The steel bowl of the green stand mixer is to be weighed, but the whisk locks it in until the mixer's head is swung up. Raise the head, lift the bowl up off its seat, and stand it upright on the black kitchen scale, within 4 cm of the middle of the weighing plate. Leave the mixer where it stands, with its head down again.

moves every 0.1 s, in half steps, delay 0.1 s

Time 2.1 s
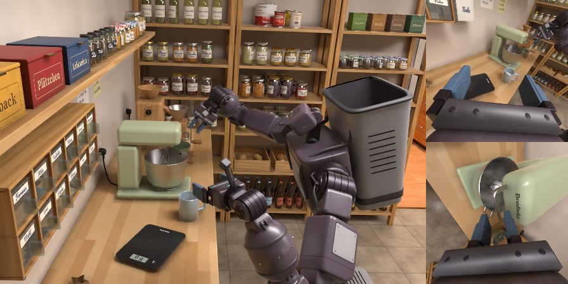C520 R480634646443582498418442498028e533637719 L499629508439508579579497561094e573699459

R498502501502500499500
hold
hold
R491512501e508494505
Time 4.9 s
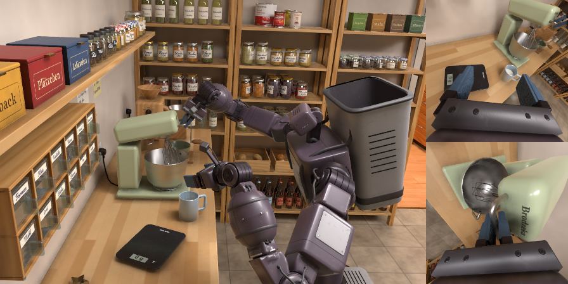C520 R469627646443582498418443497010e530632716 L488636536434539564565486575076e555683456

R460412499500502504500e483440475 L451534616483480468471
R458412500 L451532616485482472500
R455414499499502505500e477456465 L451532616486484473500
R450416498499500505500e482444466 L449534617487484475500
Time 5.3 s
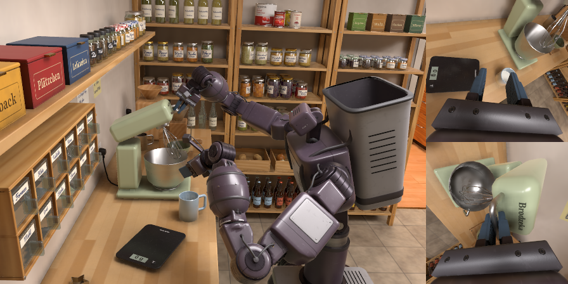C520 R460610646442581499419442497010e524620709 L477643563437561549549482585040e526670476

R445420498e483446464 L448534615487486478500
R442424497499500505500 L448536615488488479500
R440426497 L445536615489488481500
R435432497 L446538616491488485500
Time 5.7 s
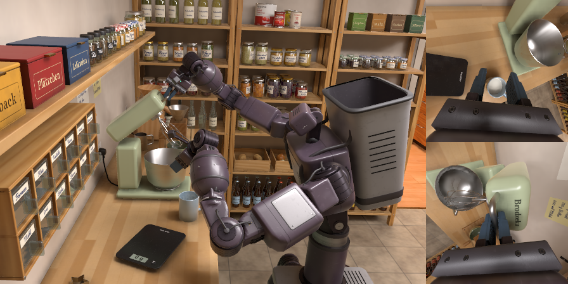C520 R449596646441581499420441498010e520611700 L466650586443574537538483591040e512665500

R433438498500500504500 L444540613492490486500
R435444497 L444540613493492488500
R450456498 L445538610495492491500
R464468498 L448536604496494493500
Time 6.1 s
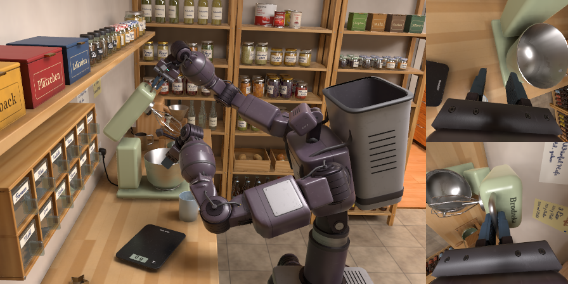C520 R438588646441580499420440498010e516606692 L456657606447580530531485594040e507662517

R478484499 L460530580497496495500
R490494499500498504500 L471520557498498497500
R495500499 L485512530499498498500
hold
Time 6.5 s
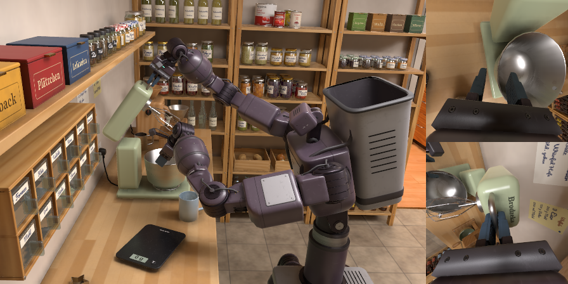C520 R435586646439580499420439498010e515604688 L449662621449582526527486595040e506658534

hold
hold
hold
hold
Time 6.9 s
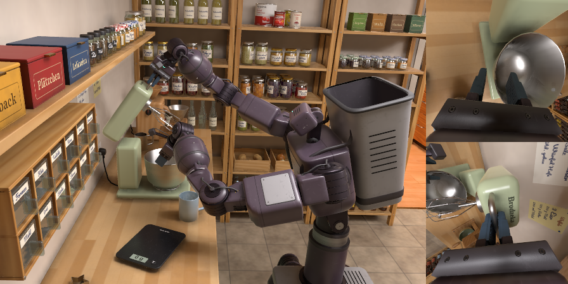C520 R435586646439579499421439498010e515604688 L448662621449582526527486595040e506657536

L497500499
L495500499
hold
L497500499
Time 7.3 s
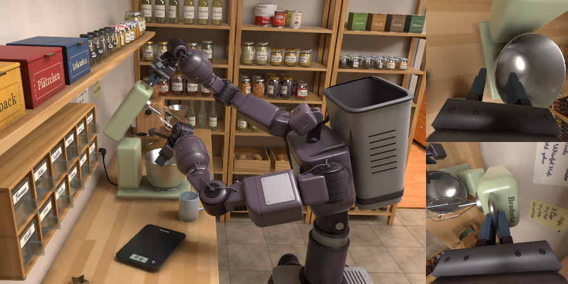C520 R435586646439579499421439498010e515604688 L448662621449582526527486595040e506657536

hold
L498502501
L492512502
L487522506
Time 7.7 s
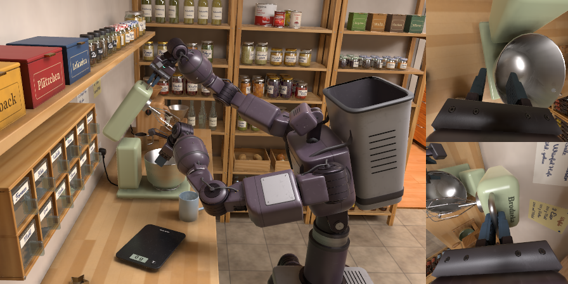C520 R435586646439579499421439498010e515604688 L448663621449582526527486595040e506658536

L483532506
L483534506e506516513
L481538507
L481536507
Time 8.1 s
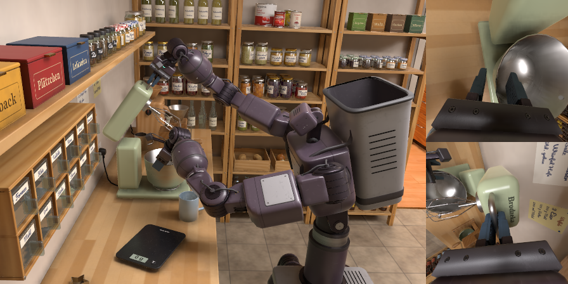C520 R435586646439579499421439498010e515604688 L444670623449582526527486595040e507661539

L481534507
L485528507
L490518503
hold
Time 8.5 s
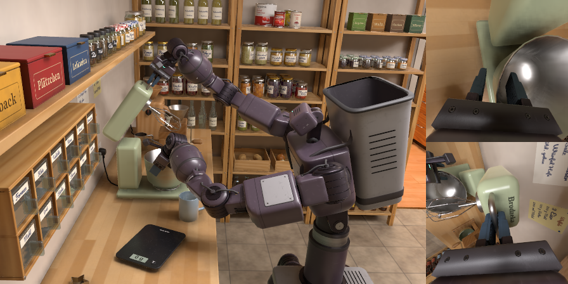C520 R435586646439579499421439498010e515604688 L442675624449582526527486595040e507662540

hold
L497500499500500500460
hold
hold
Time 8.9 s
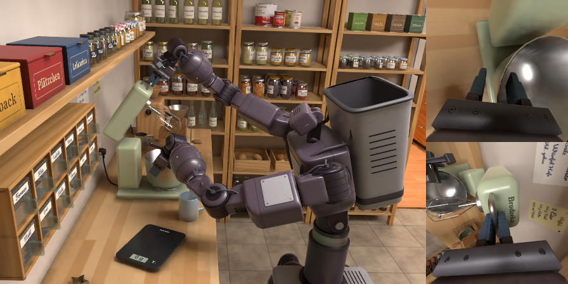C520 R435586646439579499421439498010e515604688 L441675624449582526527486595040e507662540

hold
hold
hold
hold
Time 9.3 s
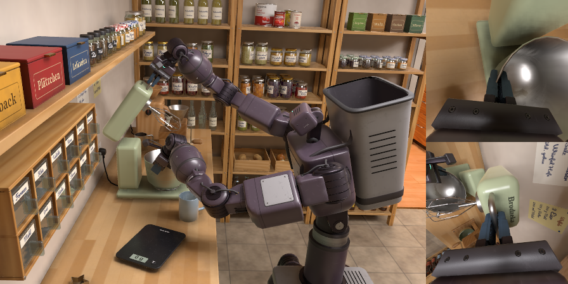C520 R435586646439579499421439498010e515604688 L441675624449582526527487595004e507662540

hold
hold
hold
L499502498
